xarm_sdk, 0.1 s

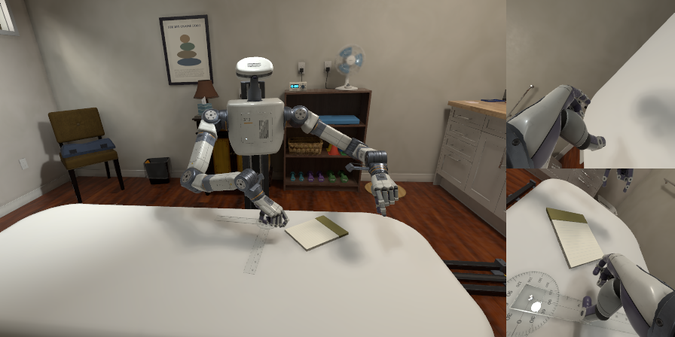R 547 27 46, 0 0 -100, 47 88 0, 29, tips 16 16 107, 16 77 108, 6 43 75, -10 40 66, -21 39 59. L 650 400 151, 44 0 -90, -85 32 -42, 51, tips 15 -2 124, 15 -92 125, 6 -43 74, -10 -41 66, -21 -39 59. Base. Camera 1426 -85 649, -93 4 -37, 6 100 -4
right.set_servo_cartesian([547.2, 26.6, 45.9, -179.8, 0.0, 151.9])
right.set_gripper_position(260)
right.move_thumb(15.8, 16.0, 107.2)
right.move_index(16.2, 77.4, 107.6)
right.move_middle(6.4, 43.4, 74.6)
right.move_ring(-10.0, 40.4, 66.1)
right.move_little(-20.9, 38.7, 59.2)
left.set_servo_cartesian([649.7, 400.4, 151.0, -155.1, 8.1, -106.6])
left.set_gripper_position(447)
left.move_thumb(14.9, -2.0, 124.3)
left.move_index(15.3, -91.6, 125.5)
left.move_middle(6.0, -43.5, 74.1)
left.move_ring(-9.6, -40.5, 66.0)
left.move_little(-21.0, -39.5, 59.1)
base.move(0.0, 0.0, 0.0)

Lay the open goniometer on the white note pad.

right.set_servo_cartesian([538.4, 8.5, 37.7, -179.9, 0.0, 156.8])
right.set_gripper_position(261)
right.move_thumb(15.4, 16.5, 106.8)
right.move_index(16.2, 77.5, 107.6)
right.move_middle(6.4, 43.4, 74.7)
right.move_ring(-10.1, 40.6, 66.1)
right.move_little(-21.4, 38.6, 58.9)
left.set_servo_cartesian([649.6, 400.6, 150.9, -155.1, 8.1, -106.6])
left.set_gripper_position(450)
left.move_index(15.4, -91.5, 125.5)
left.move_ring(-9.6, -40.6, 66.2)
left.move_little(-20.7, -39.5, 59.1)
